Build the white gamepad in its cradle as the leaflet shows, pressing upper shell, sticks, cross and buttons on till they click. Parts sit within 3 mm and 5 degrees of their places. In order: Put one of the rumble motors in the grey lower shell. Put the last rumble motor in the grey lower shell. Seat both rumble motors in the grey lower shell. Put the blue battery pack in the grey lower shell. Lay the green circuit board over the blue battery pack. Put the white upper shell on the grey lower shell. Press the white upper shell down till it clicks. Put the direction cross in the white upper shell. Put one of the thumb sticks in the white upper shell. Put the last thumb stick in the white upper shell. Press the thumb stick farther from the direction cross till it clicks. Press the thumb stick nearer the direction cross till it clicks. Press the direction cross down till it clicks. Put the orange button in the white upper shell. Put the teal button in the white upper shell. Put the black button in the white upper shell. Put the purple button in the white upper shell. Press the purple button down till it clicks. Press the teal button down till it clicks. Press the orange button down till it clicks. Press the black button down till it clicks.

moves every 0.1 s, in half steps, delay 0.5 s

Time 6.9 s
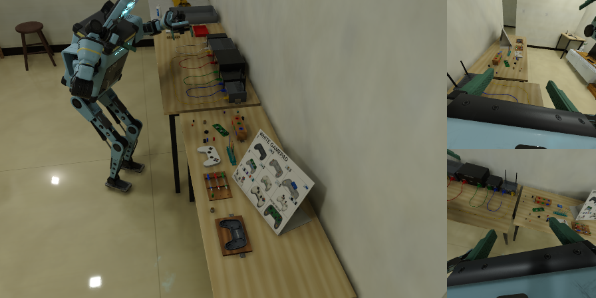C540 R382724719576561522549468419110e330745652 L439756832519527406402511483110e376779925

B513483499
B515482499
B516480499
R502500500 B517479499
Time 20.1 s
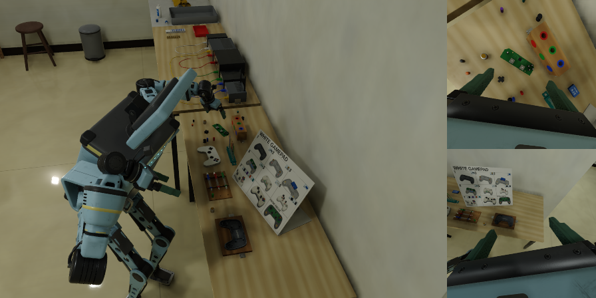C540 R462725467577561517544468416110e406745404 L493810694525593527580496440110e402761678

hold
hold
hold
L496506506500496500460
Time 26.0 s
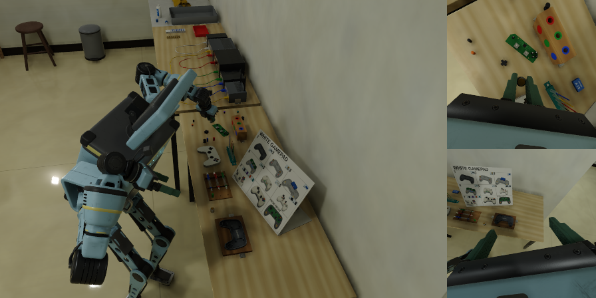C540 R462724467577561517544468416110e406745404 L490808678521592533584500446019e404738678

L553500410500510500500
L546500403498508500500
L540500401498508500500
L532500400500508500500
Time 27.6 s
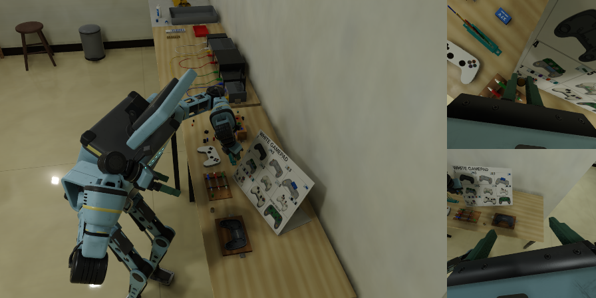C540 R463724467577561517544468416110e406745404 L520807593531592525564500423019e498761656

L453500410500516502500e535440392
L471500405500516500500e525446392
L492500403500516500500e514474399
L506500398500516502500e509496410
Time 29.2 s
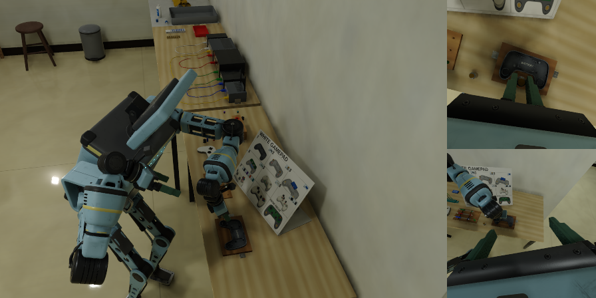C540 R462724467577561517544468416110e406745404 L511819507537592511526501404019e513754573

L504524494
L502510500
hold
hold
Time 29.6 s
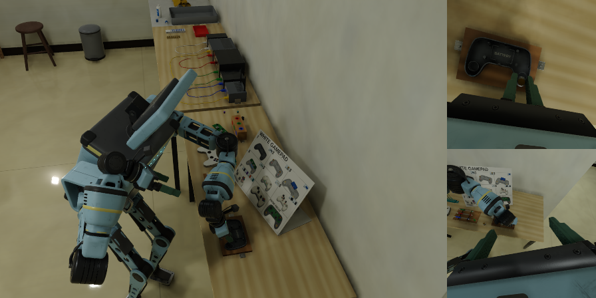C540 R462724467577561517544468416110e406745404 L513830492538592508520500402019e508760563

hold
hold
hold
hold
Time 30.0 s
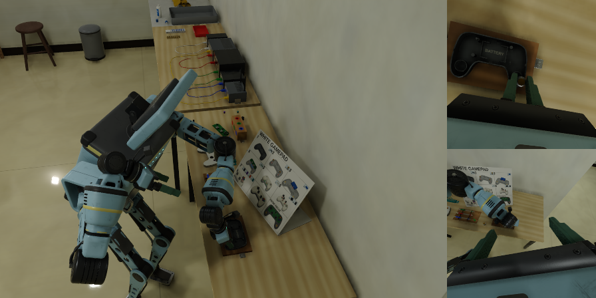C540 R462724467577561517544468416110e407745404 L514834490538592507519500402019e506762559

L503504508
L505506514
L503508512
L504508506
L502506502
hold
L500502500
L500504500
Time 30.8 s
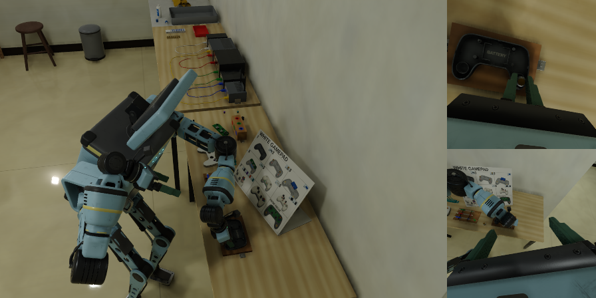C540 R462724467577561517544468416110e407745404 L515835493538592507519500402019e507763561

L500506500
L500508500
L500508500
L500508500
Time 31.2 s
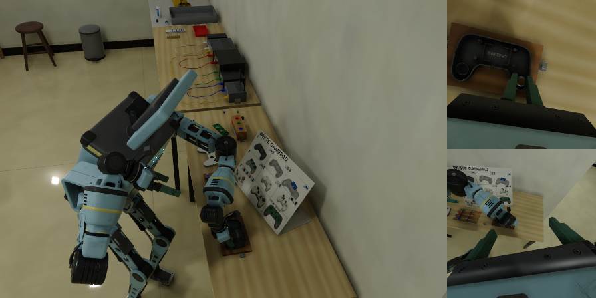C540 R462724467577561517544468416110e407745404 L515836493538592507519500402019e507763561

L500508500
hold
hold
R500500500500500500460 L500502500500500500514
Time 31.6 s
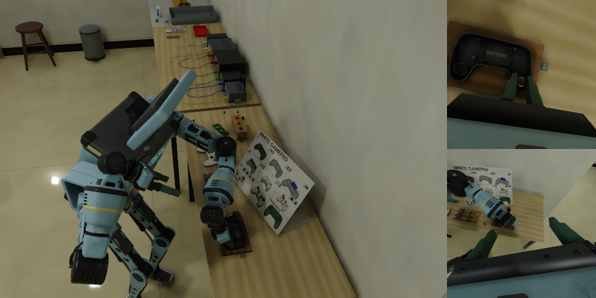C540 R462724467577561517544468416110e407745404 L515838493538592507519500402019e507764561

R502502500500500500460
R504510506500500502460 L500502502
R509522513500500504460 L500498502
R527540516502500506460 L500488502
R547556518501500508469 L500472506
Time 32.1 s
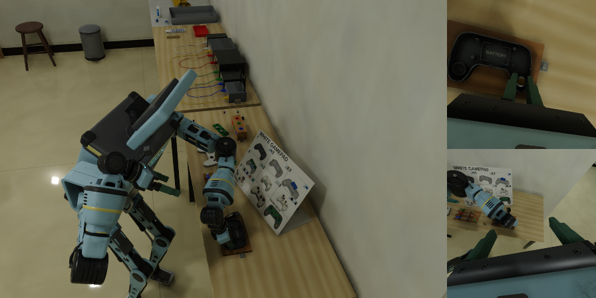C540 R462724467577561517544468416110e407745404 L515838493538592507519500402019e507764561

R560566523501502508500 L502452522
R568570531501502510500 L505438544
R563572541501500510500 L507434569
R556572549501500510500 L508436581
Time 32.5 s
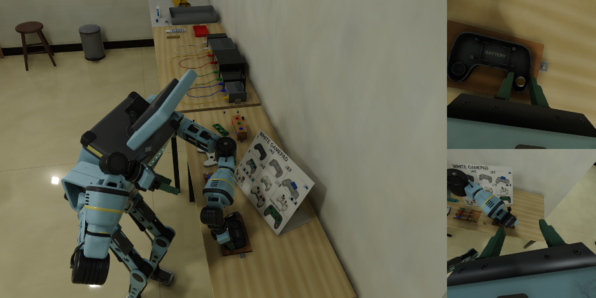C540 R464728469576562517544469416057e409747405 L515838493538592507519500402033e507764561

R548574556501502510500 L507436585
R539574561501502510500 L505436585e521454586
R529576566501500510500 L507436587e515456587
R521578568501500510500 L507440589e509460589
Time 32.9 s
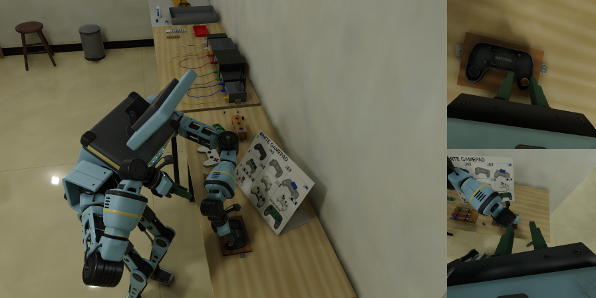C540 R478742475572568517546473415033e420754408 L515826500539592507519500402033e512756571

R513578567501502510500 L509448591e503466591
R507582567501502512500 L510456597
R499584564501500512500 L508470601
R491584561501500512500 L510480603500498500500
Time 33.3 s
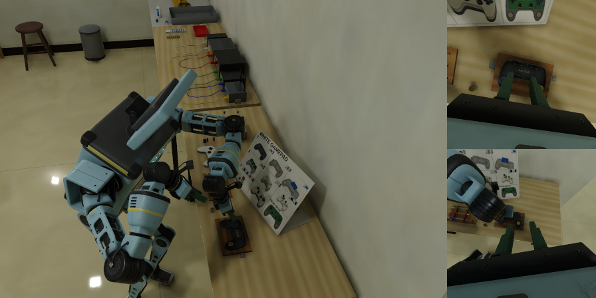C540 R487757486567572517547477415033e430758414 L517814516538592507519500402033e517749585

R483586559501502512500 L510492605
R478588554501502512500e519544538 L510498607e467502614
R472590550501500512500 L510500607e455500613
R472590546501500512500 L512500605
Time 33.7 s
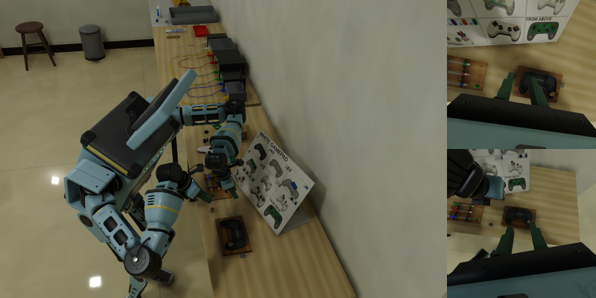C540 R490777502559578518548483414033e444769426 L519801539538592507519500402033e517742612

R492588550503502514500 L518500606
R512586555503502514500 L524502604
R523582560501500512500 L528500605502498500500
R523580562501500512500 L524500606
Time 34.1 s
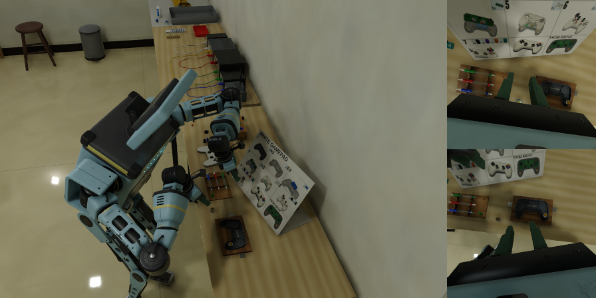C540 R487794514553583518549487414033e448776432 L520800560538592507519499402033e512742631

R523568560501502512500 L516500606
R522558558501502512500 L510500605
R517540543501502508500 L506498607
R510522527502502504500 L506500605e402528548
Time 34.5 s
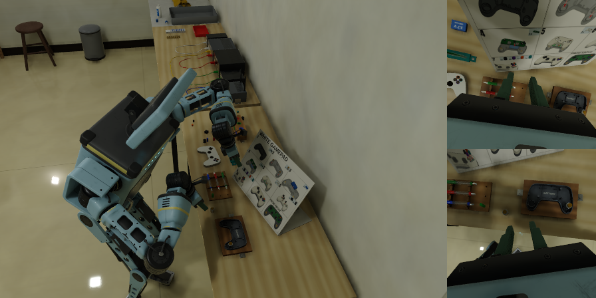C540 R485816527543588519549494413033e450790445 L525800586537592507520500402033e494747661

R505508512 L518510600e417528534
Re506496502 L533522593e442522522
L538546583e459512511
L533570569e469508508
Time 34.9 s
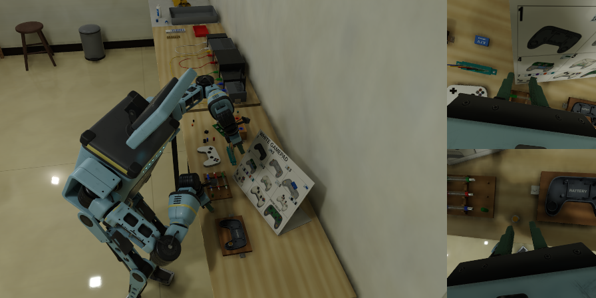C540 R490829538536591518548499412033e452795455 L527800606537593508520500402033e478751673

R500502500 L528586556502498500500e486506503
L524590548
L521588542
L517580535
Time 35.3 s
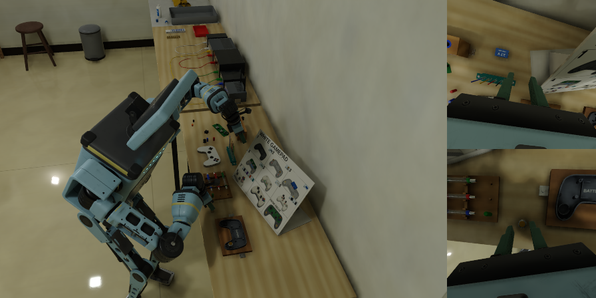C540 R491832542535592519548500412033e454796458 L533803630537593507520500402033e458757682

L512558525
L507536515
L502516506
hold
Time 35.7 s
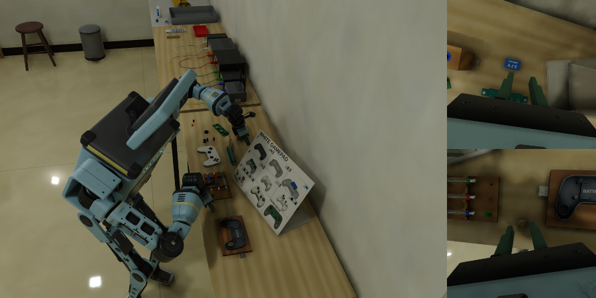C540 R491832542535592519548500412033e454796458 L538819641536593508521500402033e457757682

hold
hold
R502506500
R506514502
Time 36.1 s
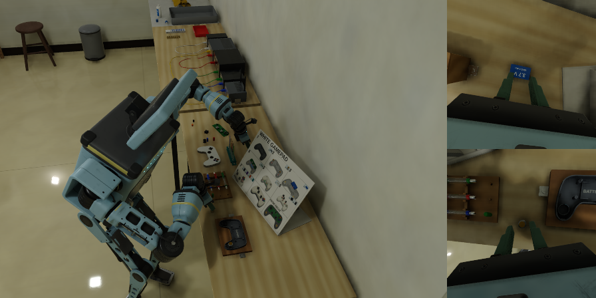C540 R492832542535592519548500412033e454796458 L540833648536593508521500402033e459757682

R508524505
R510528505
R510524505
R506516502
R504508500
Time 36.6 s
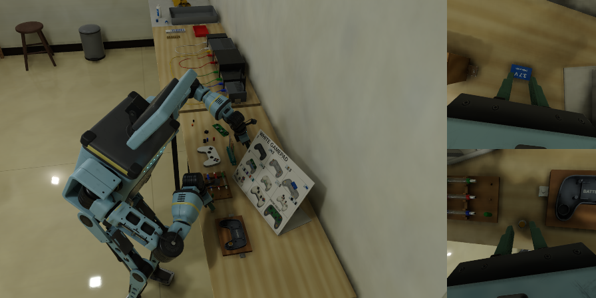C540 R492832542535592519548500412033e454796458 L540833648537593508521500402033e459757682

hold
R500500500
hold
hold
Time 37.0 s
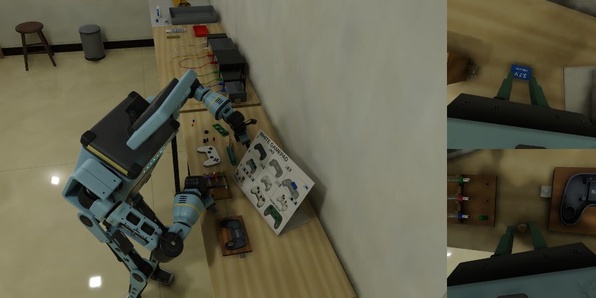C540 R494838543535592519548500412033e453798459 L540833648537593508521500402033e459757682

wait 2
R500500500500500500482 L502500500500500500535
hold
L500500500
hold
R500500500500500500494
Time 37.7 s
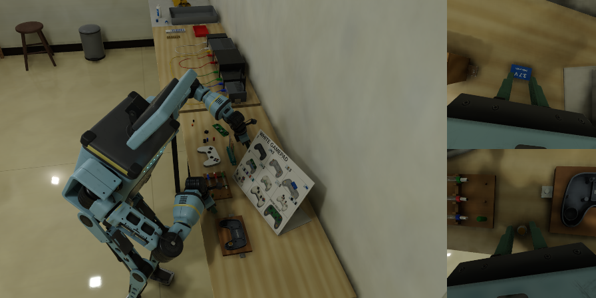C540 R494839543535592519548500412033e453798459 L540833648537593508521500402033e459757682

hold
hold
hold
R500494500
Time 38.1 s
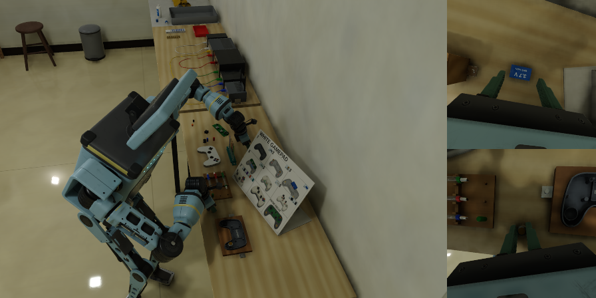C540 R494839543535592519548500412018e453798459 L540833648537593508521500402068e459757682

R500484500
R504466496500502500500
R513448485500506502500
R522436470500514502500
R534430455500520500500
R543452443500524500500
R549494436498526500500
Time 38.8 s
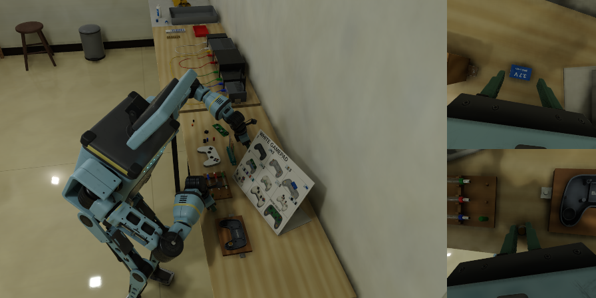C540 R494835543535592519547500412018e454796459 L540833648537593508521500402068e459757682

R547530440498524500500
R534550455500520500500
R520552472500514498500
R509540487
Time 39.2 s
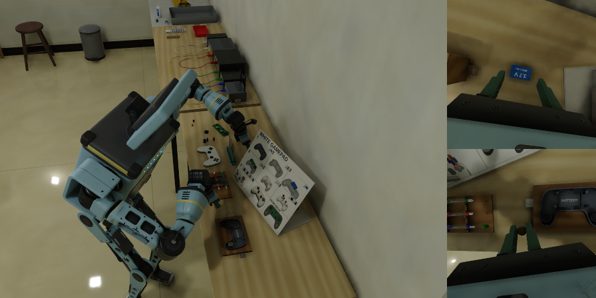C540 R500822535536592515537501407018e456791457 L540833648537593508521500402068e459757682

R502522496
hold
hold
hold
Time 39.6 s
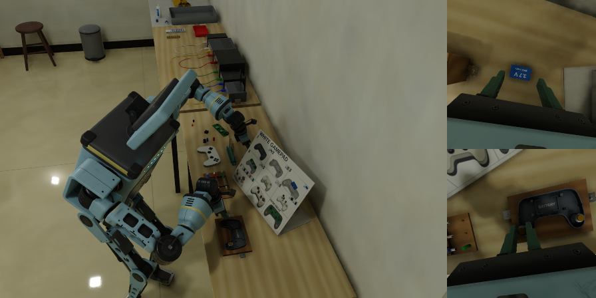C540 R509831523538592508520500402018e453793452 L540833648537593508521500402068e459757682

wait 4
R498504500
R496506500
R496506500
R498504500
R500504500
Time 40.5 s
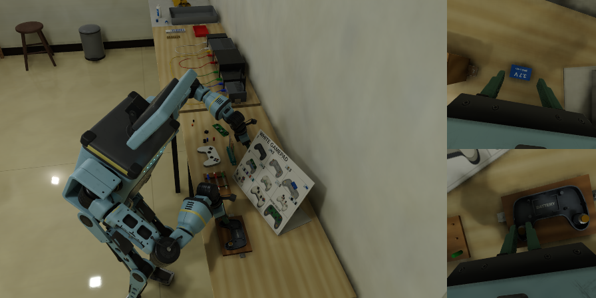C540 R510833523538592508520500402018e452794452 L540833648537593508521500402068e459757682

R500504500
R500506500
R500508500
R500510500
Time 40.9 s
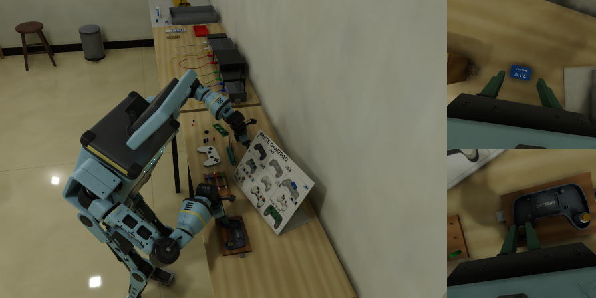C540 R509835523538592508520500402018e451795451 L540833648537593508521500402068e459757682

R500512500
hold
hold
R500506500
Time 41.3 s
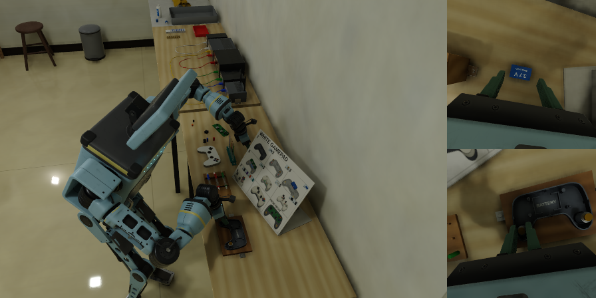C540 R509836523539592508520500402018e451795451 L540833648537593508521500402068e459757682

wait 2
R500504500500500502514
R500502500
hold
R500498502
R500490502
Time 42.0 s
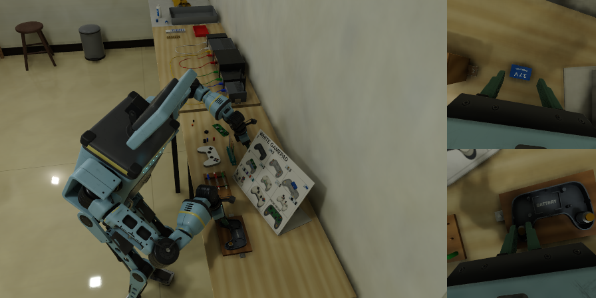C540 R509836523539592508520500402018e451796451 L540833648537593508521500402068e459757682

R500480500
R500476500
R500476500
R500486500
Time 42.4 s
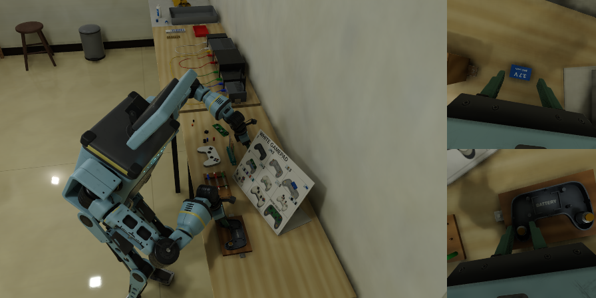C540 R509836523538592508520500402032e451796451 L540833648537593508521500402068e459757682

hold
R500500500
hold
R500500500500500502467
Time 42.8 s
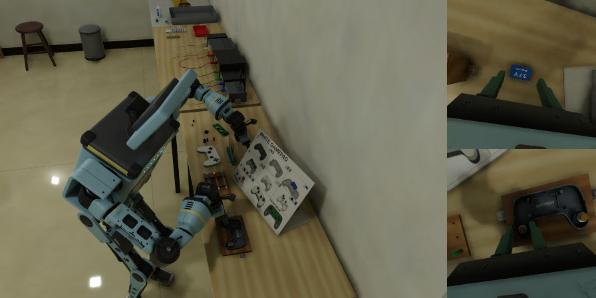C540 R509832523538592507520500402032e452794451 L540833648537593508521500402068e459757682

R498500500497500514500
R498500500494500528500
R496500500493500534500
R494500500493500536500
R494500500493500536500
R496498500493500532500
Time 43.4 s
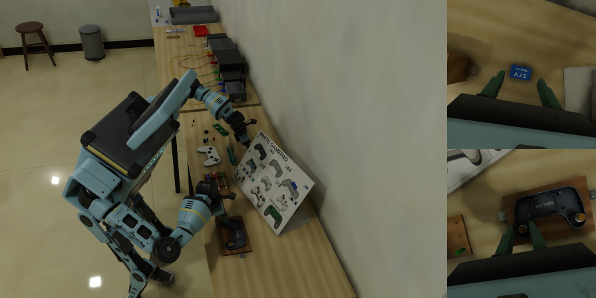C540 R509831523536593507520500402017e453793452 L540833648537593508521500402068e459757682

R498504500497500518500
R498510500500500506500
R498518498
R500522500
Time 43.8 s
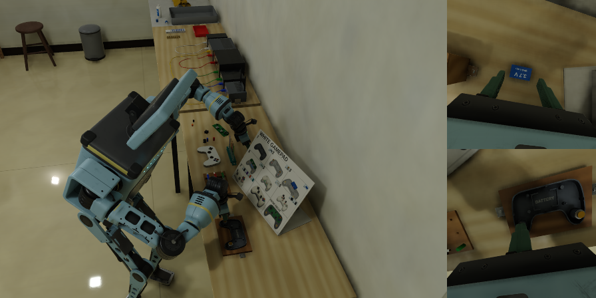C540 R508831523511599502520500402000e459789460 L540833648537593508521500402068e459757682

R500526500
R500526500
R500526500
hold
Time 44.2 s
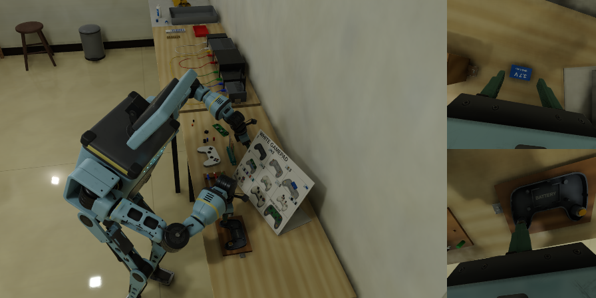C540 R507833523500600500520500402000e460788463 L540833648537593508521500402068e459757682

hold
R500498500
R500476496
R506472476
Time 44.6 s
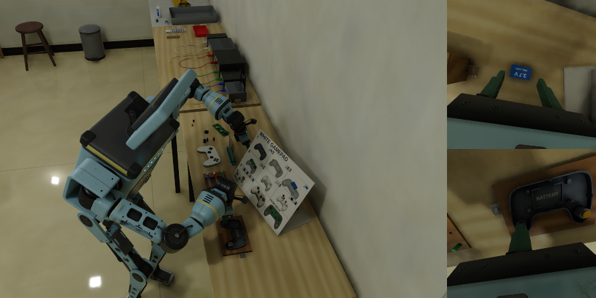C540 R507835522501600500520500402000e459789463 L540833648537593508521500402068e459757682

R507486456
R510496447
R513500443
R512500445
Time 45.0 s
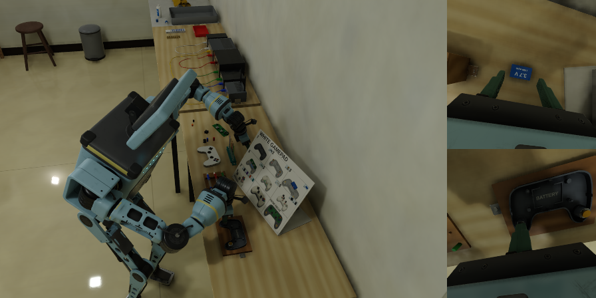C540 R508833522500600500520500402000e460788462 L540833648537593508521500402068e459757682

R512500447
R512500445
R511500443
R510500445
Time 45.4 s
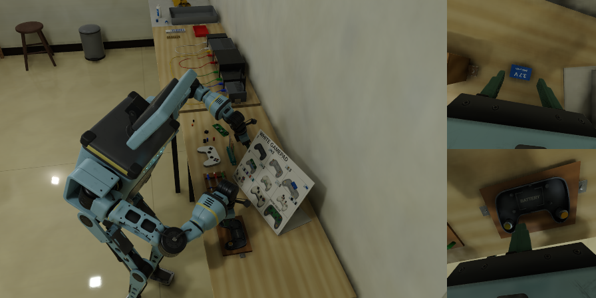C540 R510831511500600500520500402000e458786455 L540833648537593508521500402068e459757682

R510500451
R507504468
R503510490
R500520500
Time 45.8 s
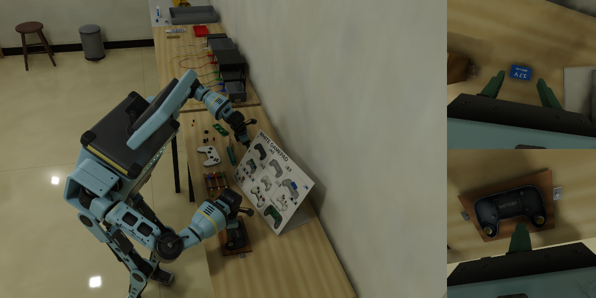C540 R512831499500600500520500402000e455785448 L540833648537593508521500402068e459757682

R500524502
R500526500
R500528500
R498526500
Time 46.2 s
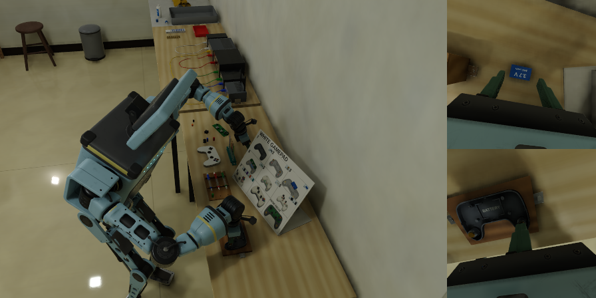C540 R514832492500600500520500402000e453785445 L540833648537593508521500402068e459757682

hold
hold
hold
R500516500
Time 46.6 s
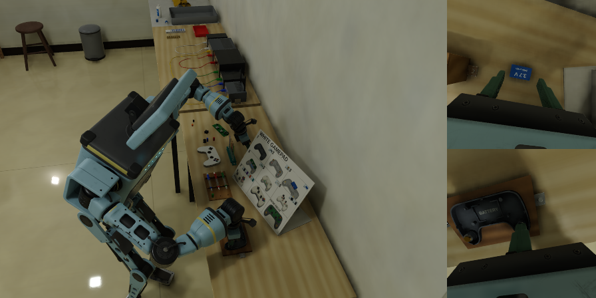C540 R514835492500600500520500402000e453786445 L540833648537593508521500402068e459757682

R500506500
R500496500
R500486500
R500486500
hold
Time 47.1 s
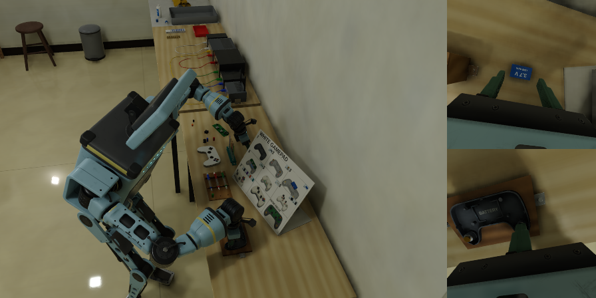C540 R514835492500600500520500402000e453786445 L540833648537593508521500402068e459757682

hold
R500500500
L500502500
L502508500
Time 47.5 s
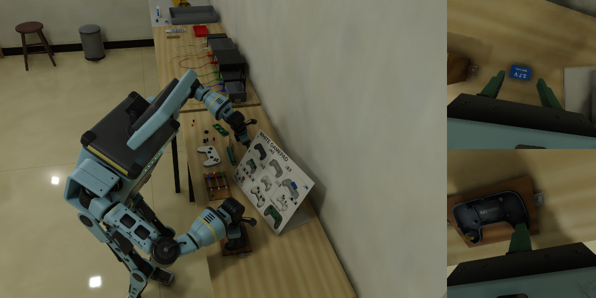C540 R514833492500600500520500402000e453785445 L540833648537593508521500402068e459757682

L508516503
L512528503
L514536505
L514530505
L510520503
L504510500
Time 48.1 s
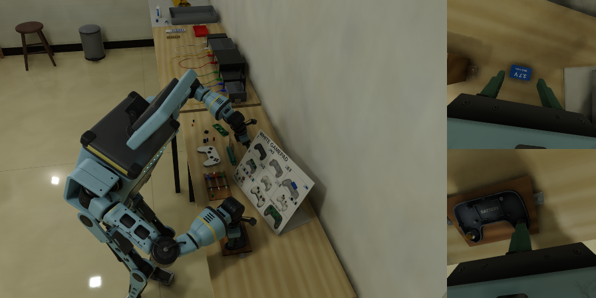C540 R514833492500600500520500402000e453785445 L541834648537593508521500402068e460757682

hold
hold
hold
hold
